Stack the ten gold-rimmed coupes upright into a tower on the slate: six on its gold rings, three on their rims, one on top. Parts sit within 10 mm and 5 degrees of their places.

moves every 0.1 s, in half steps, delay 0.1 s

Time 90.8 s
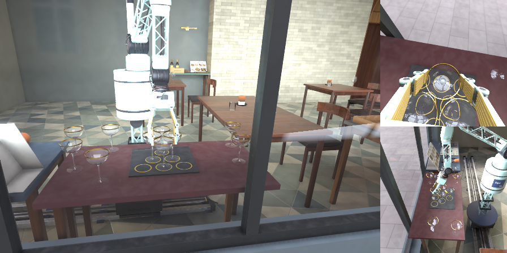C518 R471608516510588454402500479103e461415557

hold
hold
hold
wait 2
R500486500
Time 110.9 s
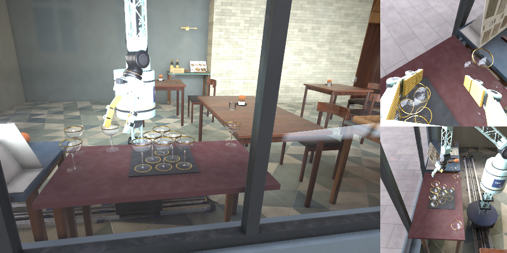C518 R410589511476589462415500553130e428396560

R391488500500478500500
R391488500500478500500
R391488500500478500500
R389492499500480500500
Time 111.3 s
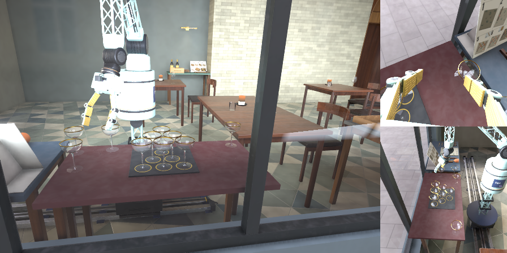C518 R391587511482590459409500540130e409394561

R391494500500484500500
R400506499500488500500
R412518500500490500500
R436534500500492500500
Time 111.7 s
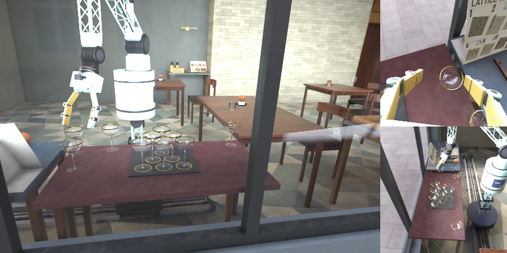C518 R368587511488590458404501528130e381394563

R461542499500494502500
R484536498500496502500
R496524499500498502500
R498510500
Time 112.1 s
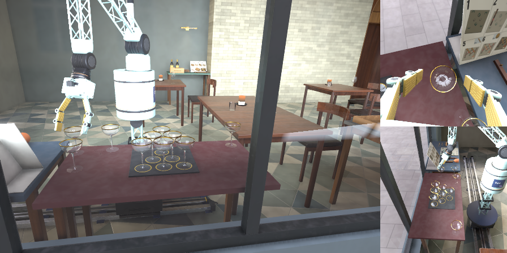C518 R362594511490590458403500525130e375400560

hold
hold
hold
hold
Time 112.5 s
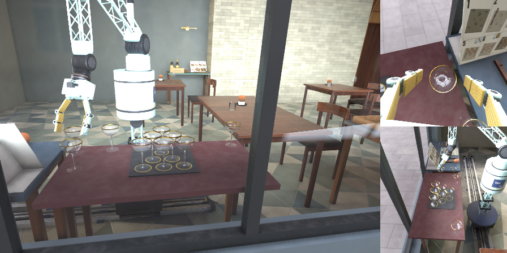C518 R362595511489590457403500525130e374402559

hold
R500512500
R499526496
R498544489
R497552487
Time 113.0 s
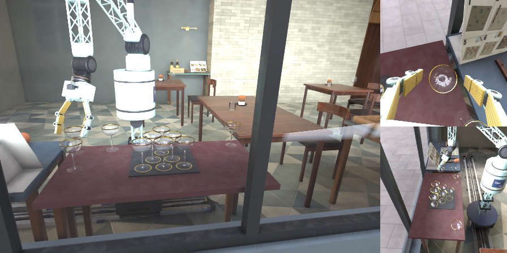C518 R362600510489590458403500525130e374406556

R496550489
R496542491
R499528496
R499516496
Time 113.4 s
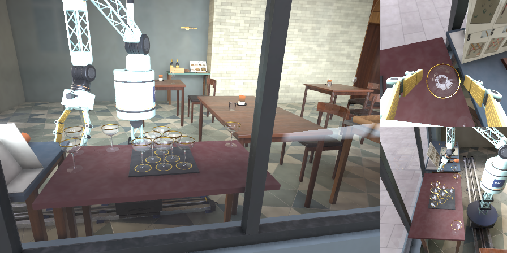C518 R361608508489590458403500525130e372415551

R500508498
hold
R500500500
hold
R500500500500500500460
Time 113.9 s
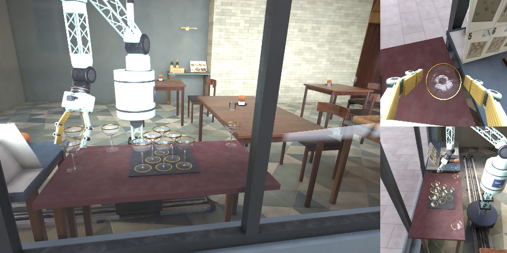C518 R361609508489590458403500525130e372416550

R500500500500500500460
R500500500500500500460
R500500500500500500470
hold
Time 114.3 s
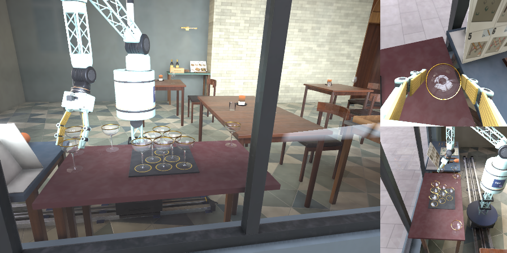C518 R361609508489590458403500525103e372416550

hold
hold
hold
R500490500
R502476500500498500500
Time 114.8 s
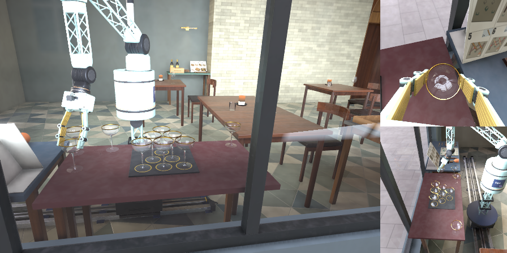C518 R361609508489590457403500525096e372415551

R508454500
R516434502500498500500
R536418506502496500500
R555414509500492500500
